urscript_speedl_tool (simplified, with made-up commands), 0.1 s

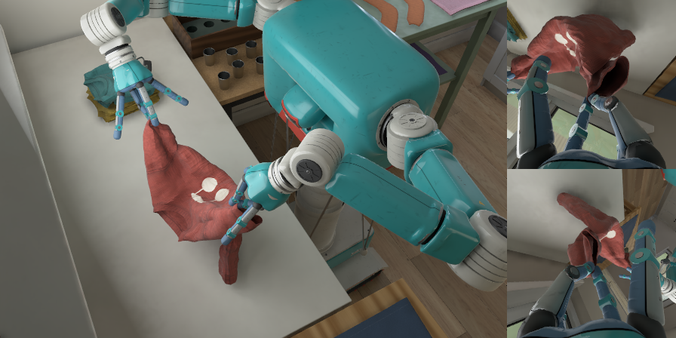R -213 719 694, 42 73 -55, 45 -69 -57, 0, tips 0 -3 124, 83 0 119, 0 8 128, -83 0 119. L -23 712 475, -58 80 15, 77 60 -20, 0, tips 0 2 123, 75 0 122, 0 -5 127, -83 0 119. Base. Camera 1799, 1 79 61, 100 -1 0

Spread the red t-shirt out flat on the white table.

right: speedl(in_tool([0.020, -0.025, -0.154, 0.04, -0.07, 0.07]), a=5)
right: rq_move(255)
right: set_thumb([0.000, 0.000, 0.000])
right: set_index([0.000, 0.000, 0.000])
right: set_middle([0.000, 0.000, 0.000])
right: set_ring([0.000, 0.000, 0.000])
left: speedl(in_tool([-0.004, -0.104, -0.036, 0.14, 0.02, 0.07]), a=5)
left: rq_move(255)
left: set_thumb([0.000, 0.000, 0.000])
left: set_index([0.000, 0.000, 0.000])
left: set_middle([0.000, 0.000, 0.000])
left: set_ring([0.000, 0.000, 0.000])
set_base([0.000, 0.000, 0.00])
